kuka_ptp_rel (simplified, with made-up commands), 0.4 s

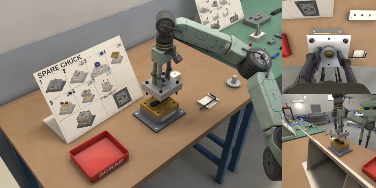R joints 39 115 -72 77 -68 111 -135, 750 39 184, 0 0 -100, 1 -100 0, 48. Torso joints 565. Base. Camera 81 730 880, 59 -51 -63, -66 -75 -1

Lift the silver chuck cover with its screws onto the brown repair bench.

PTP_REL {A1 6.22, A2 -0.67, A3 0.62, A4 -4.26, A5 -2.50, A6 2.04, A7 -10.58}
GRIP(38.2)
SET_torso({t1 1.0})
